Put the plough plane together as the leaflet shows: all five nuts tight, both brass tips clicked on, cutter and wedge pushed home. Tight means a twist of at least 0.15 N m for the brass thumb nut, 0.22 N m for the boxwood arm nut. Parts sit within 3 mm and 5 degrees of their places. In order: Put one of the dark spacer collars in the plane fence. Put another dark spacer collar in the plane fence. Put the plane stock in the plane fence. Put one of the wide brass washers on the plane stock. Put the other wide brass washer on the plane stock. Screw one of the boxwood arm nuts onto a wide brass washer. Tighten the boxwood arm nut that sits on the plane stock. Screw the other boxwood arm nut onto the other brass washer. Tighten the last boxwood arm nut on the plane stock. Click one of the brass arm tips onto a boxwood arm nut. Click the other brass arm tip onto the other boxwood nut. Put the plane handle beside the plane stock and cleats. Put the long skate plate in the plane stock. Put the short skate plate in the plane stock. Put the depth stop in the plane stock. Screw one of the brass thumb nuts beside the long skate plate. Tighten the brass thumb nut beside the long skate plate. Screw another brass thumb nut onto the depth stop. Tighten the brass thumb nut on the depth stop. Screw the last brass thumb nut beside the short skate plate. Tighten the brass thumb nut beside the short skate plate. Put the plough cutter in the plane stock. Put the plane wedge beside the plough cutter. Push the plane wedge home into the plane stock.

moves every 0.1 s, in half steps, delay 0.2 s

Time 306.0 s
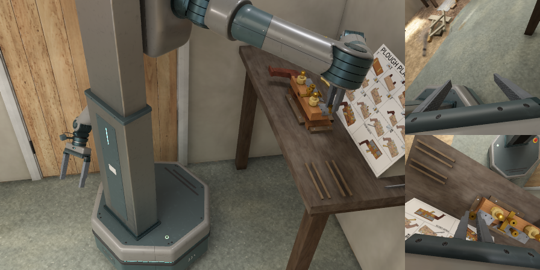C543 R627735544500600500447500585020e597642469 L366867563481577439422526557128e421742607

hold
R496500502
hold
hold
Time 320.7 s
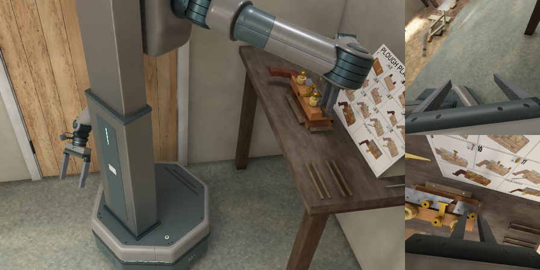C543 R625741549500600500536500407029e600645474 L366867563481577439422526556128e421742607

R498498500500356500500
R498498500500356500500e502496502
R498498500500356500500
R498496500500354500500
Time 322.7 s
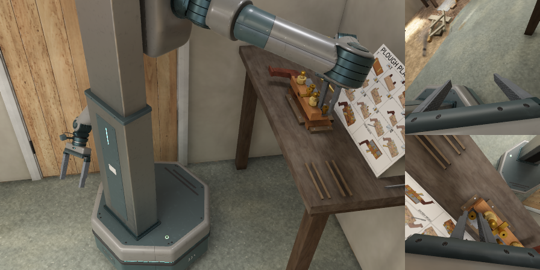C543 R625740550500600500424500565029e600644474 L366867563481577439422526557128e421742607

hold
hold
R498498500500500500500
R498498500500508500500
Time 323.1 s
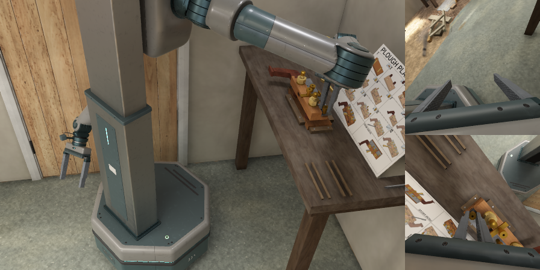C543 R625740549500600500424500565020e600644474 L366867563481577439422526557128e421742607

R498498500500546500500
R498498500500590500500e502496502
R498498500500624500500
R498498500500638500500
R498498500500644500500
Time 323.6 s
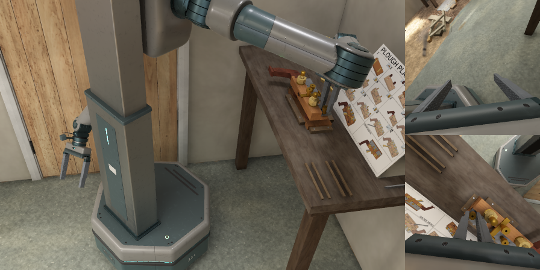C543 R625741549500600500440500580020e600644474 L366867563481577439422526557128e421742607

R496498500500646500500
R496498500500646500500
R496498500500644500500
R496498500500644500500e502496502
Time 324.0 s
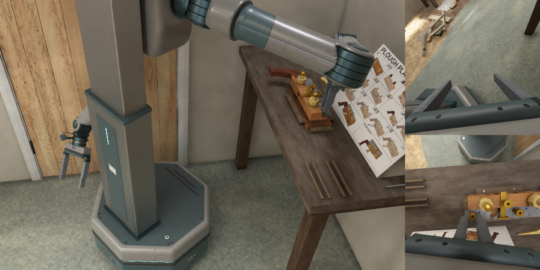C543 R625741549500600500516500599020e600644474 L366867563481577439422526557128e421742607

R498498500500644500500
R498498500500646500500
R498498500500646500500
R498498502500646500500
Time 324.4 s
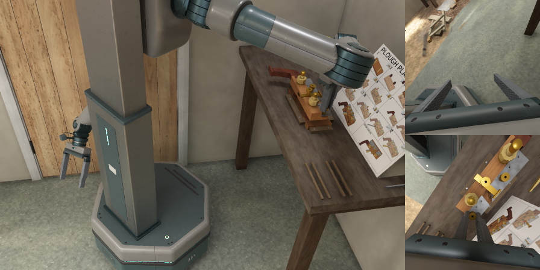C543 R625741549500600500584500554020e600644474 L366867563481577439422526557128e421742607

R498498502500646500500
R498498502500644500500
R498498502500644500500
R498498502500644500500
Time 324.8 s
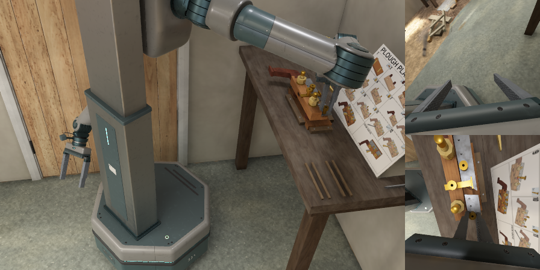C543 R625741549500600500596500473020e600645474 L366867563481577439422526557128e422742607

R498498500500646500500
R498498500500646500500e502494502
R498498500500646500500
R498498500500646500500
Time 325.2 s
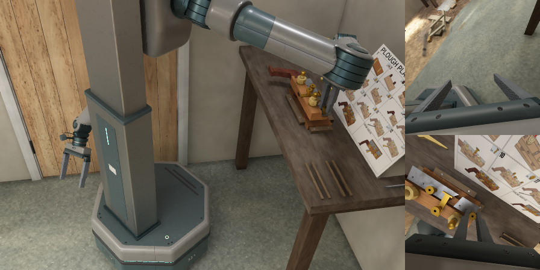C543 R625741549500600500545500411020e600645473 L366867563481577439422526557128e422742607

R498498500500646500500
R498498500500644500500
R498498500500644500500
R498498500500644500500
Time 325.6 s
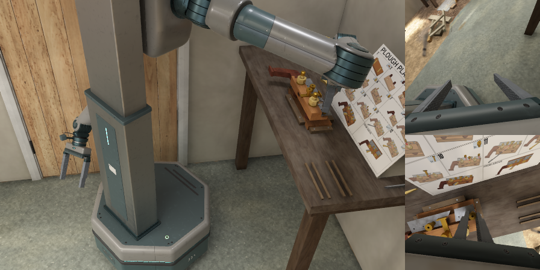C543 R625741549500600500464500407020e600645474 L366867563481577439422526557128e421742607

R498498500500638500500
R498498500500600500500
hold
hold
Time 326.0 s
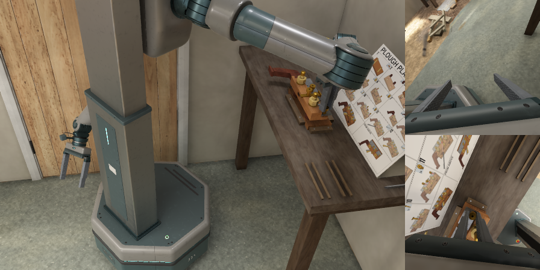C543 R625741550500600500407500463020e600645473 L366867563481577439422526556128e421742607

R498498500500506500500
hold
hold
hold
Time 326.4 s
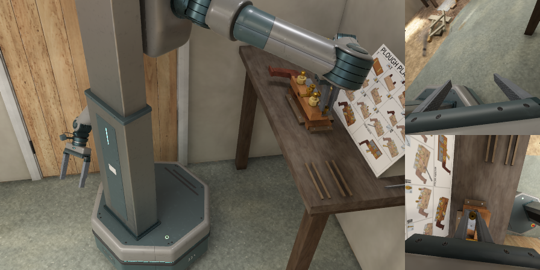C543 R625741550500600500401500486020e600645473 L366867563481577439422526557128e421742607

R498498500500500500510
R498498500500500500509
hold
hold
R496496500500474500500
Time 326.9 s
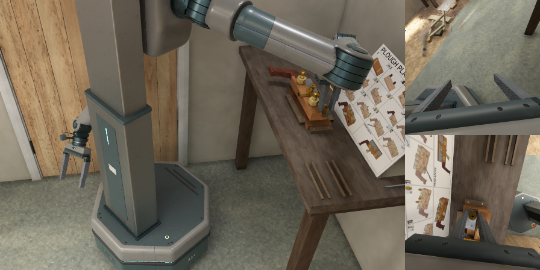C543 R625741549500600500401500487029e600645473 L366867563481577439422526557128e421742607

R498496500500430500500
R498498500500390500500
R498498500500366500500e502494502
R496498500500358500500
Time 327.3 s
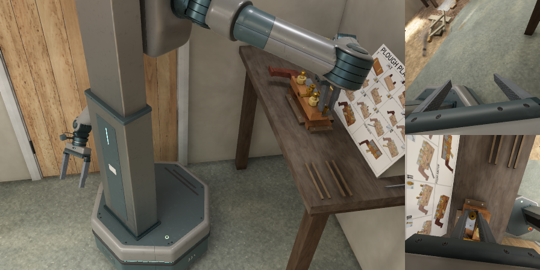C543 R625741550500600500404500473029e600646473 L366867563481577439422526557128e421742607

R498496500500356500500
R498498500500356500500
R498498500500356500500
R498498500500354500500
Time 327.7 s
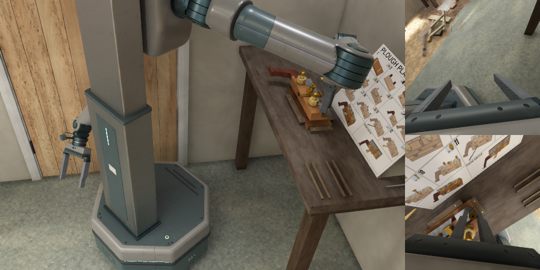C543 R625741550500600500451500413029e600645474 L366867563481577439422525556128e421742607

R496498500502354500500
R496498500502354500500
R498496500502356500500
R498496500500356500500e502494500
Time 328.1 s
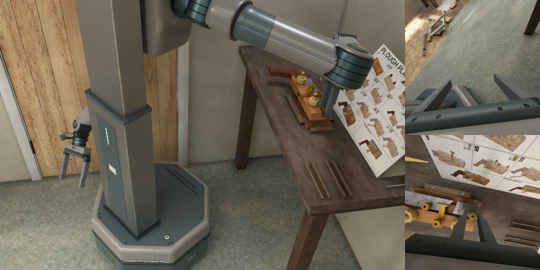C543 R625741550500600500532500405029e600645474 L366867563481577439422526557128e421742607

R498496500500356498500
R498498500500354500500
R498498498500354500500
R498498500500354500500
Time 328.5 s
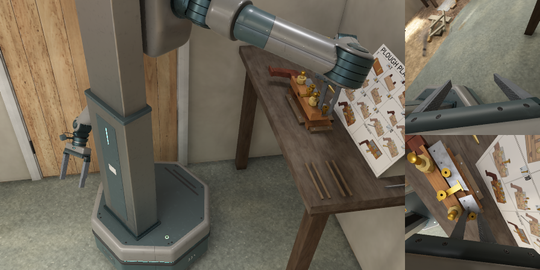C543 R625741550500600500592500460029e600645474 L366867563481577439422526557128e421742607

R498498500500356500500
R498498500500356500500
R496498500500356500500e502492500
R496498500500354500500
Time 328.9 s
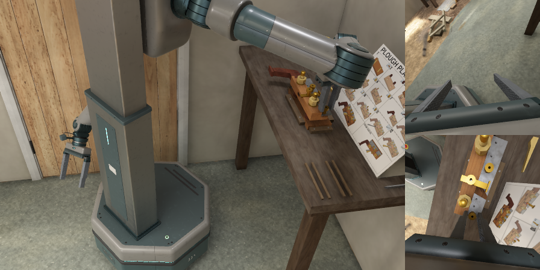C543 R625741549500600500591500542029e600645474 L366867563481577439422526556128e421742607

R498496500500354500500
R498496500500354500500
R498496500500356500500
R498498500500356500500
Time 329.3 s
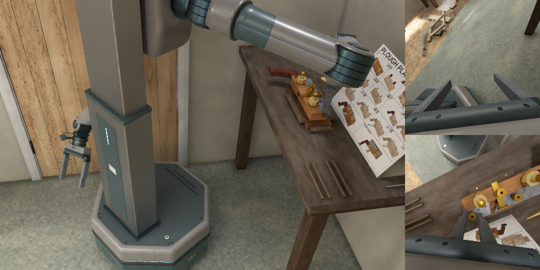C543 R625741550500600500530500595029e600644474 L366867563481577439422526557128e421742607

R498498500500356500500
R498498500500376500500
R498498500500414500500
R498498500500454500500
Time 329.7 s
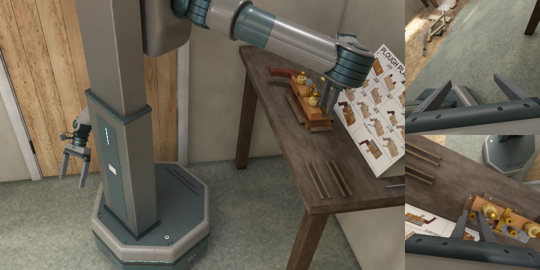C543 R625741549500600500450500586029e600644474 L366867563481577439422526556128e421742607

R498496500500480500500
hold
hold
hold
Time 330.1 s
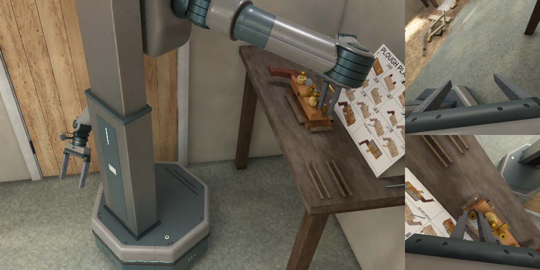C543 R625741549500600500421500561029e600644474 L366867563481577439422526557128e421742607

R496498500500500498471
hold
hold
hold
